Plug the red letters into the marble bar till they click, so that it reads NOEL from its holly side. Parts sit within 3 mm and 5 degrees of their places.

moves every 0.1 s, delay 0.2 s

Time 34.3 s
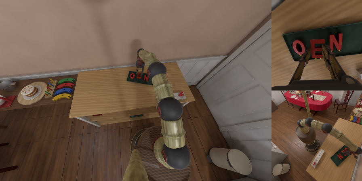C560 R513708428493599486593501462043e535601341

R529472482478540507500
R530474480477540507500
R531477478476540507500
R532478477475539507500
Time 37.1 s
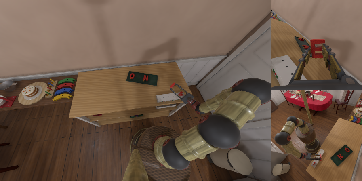C560 R595684363447503585575454549043e619580293

R513530486489524523500
R509531490493519518500
R505525496496512511500
R503518499497507505500
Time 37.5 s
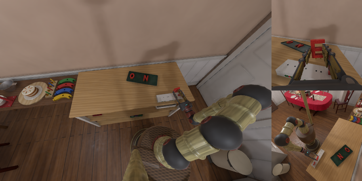C560 R602694357475506597596488525043e623586292

R501509500
Re504506506
hold
hold
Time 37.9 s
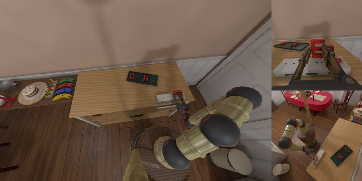C560 R604703356487508599599500513043e624594295

hold
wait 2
R497498500
hold
hold
